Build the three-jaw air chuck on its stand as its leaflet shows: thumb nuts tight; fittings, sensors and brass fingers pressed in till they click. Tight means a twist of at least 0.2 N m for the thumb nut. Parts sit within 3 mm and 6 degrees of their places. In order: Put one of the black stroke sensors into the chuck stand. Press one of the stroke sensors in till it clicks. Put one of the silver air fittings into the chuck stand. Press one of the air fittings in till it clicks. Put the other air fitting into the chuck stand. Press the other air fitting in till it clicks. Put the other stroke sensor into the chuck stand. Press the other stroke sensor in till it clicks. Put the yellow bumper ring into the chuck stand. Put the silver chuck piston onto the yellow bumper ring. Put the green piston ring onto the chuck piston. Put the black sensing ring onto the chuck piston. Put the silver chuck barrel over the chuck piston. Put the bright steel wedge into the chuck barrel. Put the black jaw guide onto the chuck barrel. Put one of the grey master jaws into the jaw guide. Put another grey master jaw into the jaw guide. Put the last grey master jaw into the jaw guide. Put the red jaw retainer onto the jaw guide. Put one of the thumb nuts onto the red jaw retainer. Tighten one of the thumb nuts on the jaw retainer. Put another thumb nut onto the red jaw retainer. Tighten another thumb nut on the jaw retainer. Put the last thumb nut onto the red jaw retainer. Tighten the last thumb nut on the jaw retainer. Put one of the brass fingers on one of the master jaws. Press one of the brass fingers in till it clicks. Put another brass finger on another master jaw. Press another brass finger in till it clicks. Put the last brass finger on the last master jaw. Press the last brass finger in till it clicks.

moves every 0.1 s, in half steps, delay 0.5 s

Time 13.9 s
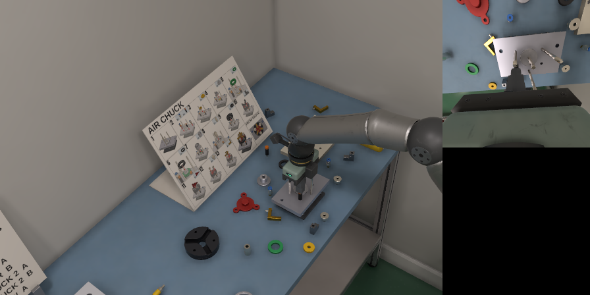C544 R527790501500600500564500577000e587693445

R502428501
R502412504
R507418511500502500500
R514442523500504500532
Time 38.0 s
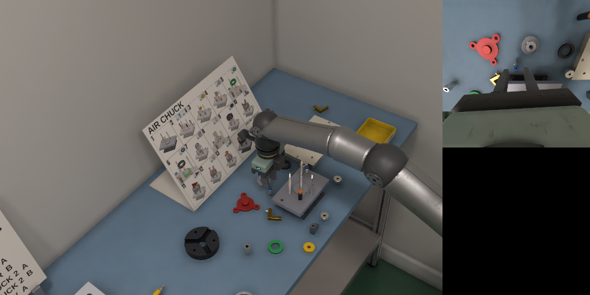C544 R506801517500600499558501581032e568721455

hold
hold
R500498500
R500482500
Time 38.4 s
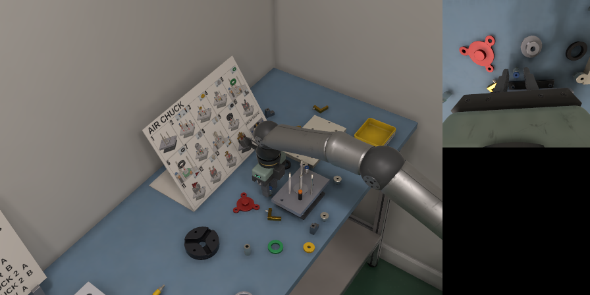C544 R506808517499600500561500579031e567722455

R501462498500496500500
R506440490500484500500
R510428480500472500500
R512440472500458500500
R516464467501448498500
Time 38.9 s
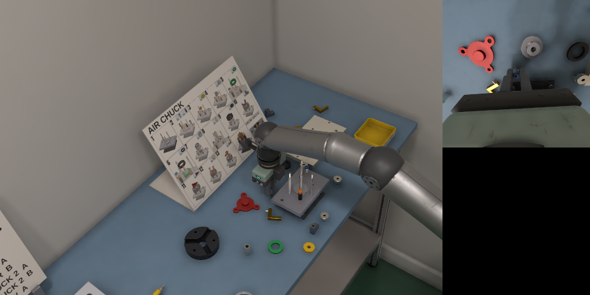C544 R506808517499600500561501579014e568722455

R518484464499446497500
R519494462498444499500
R519502465500444500500
R517504466500448500500
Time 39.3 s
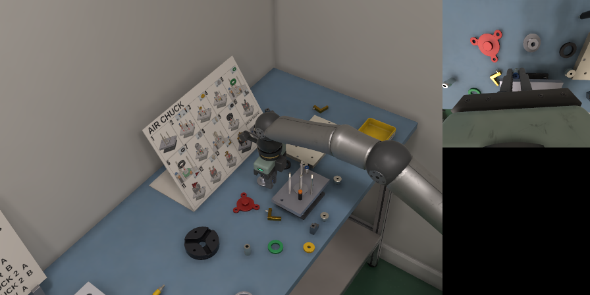C544 R508794514499600500547500588014e572712452

R511512474500464500500
R507518488500480500500
R503512495
R501504498500498500500
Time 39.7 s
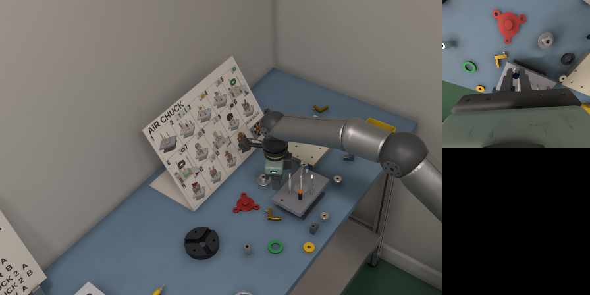C544 R512791506500600500506500600014e577704448

hold
hold
hold
R500504500496500500500
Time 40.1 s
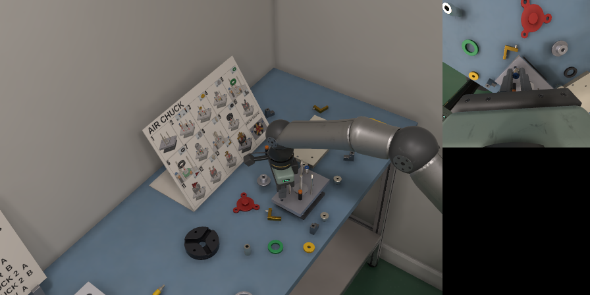C544 R514794501500600500481500598014e579701448

R500508500493502500500
R500510500
R500508500
R500508500
R500510500
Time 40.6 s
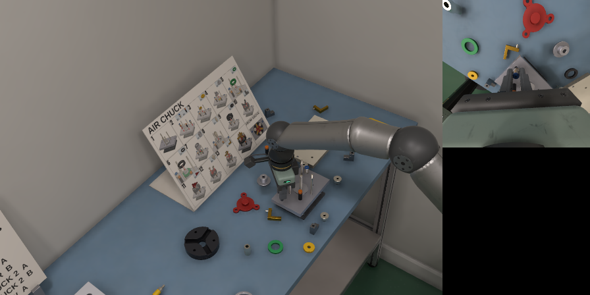C544 R514794501500600500481500598014e579702448

R500514500
R500510500498500499500
R500502500
hold
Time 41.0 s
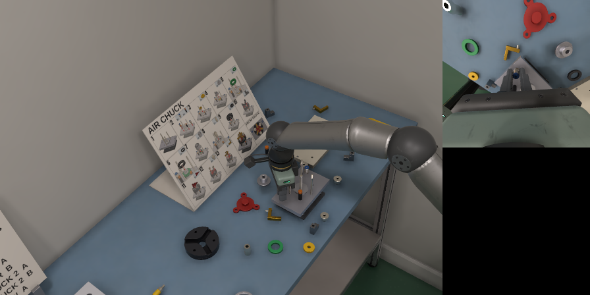C544 R514796501500600497482503598014e578703449

hold
R500502500500500500510
R500502500500500500509
hold
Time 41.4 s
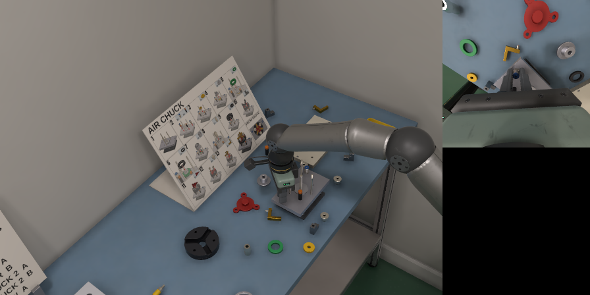C544 R514798501500600496482504598014e578704450

hold
R500498500
R500488500
R500478500
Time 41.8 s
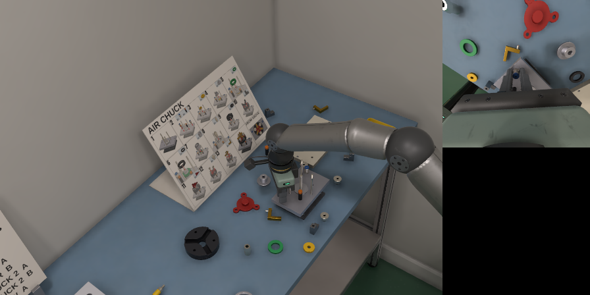C544 R514798501500600496482504598024e578704450

R500476500
R499480502502500501500
R499486502504500500500
R502492501507500500500
hold
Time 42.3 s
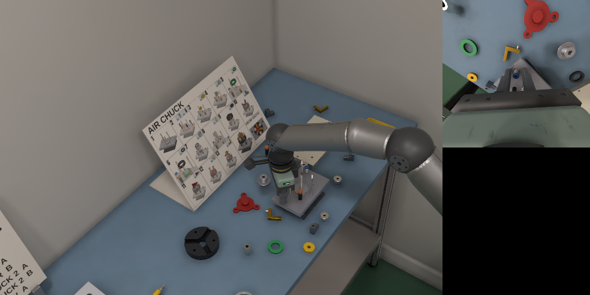C544 R514796501500600496482504598023e578703450

hold
hold
R499500497500500500477
hold
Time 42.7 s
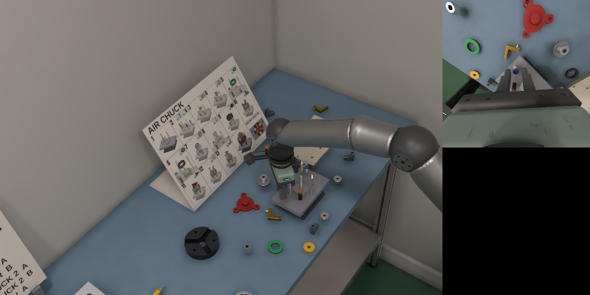C544 R514793501500600498482501598023e579701448

R500500500
hold
R500504500
R500510500
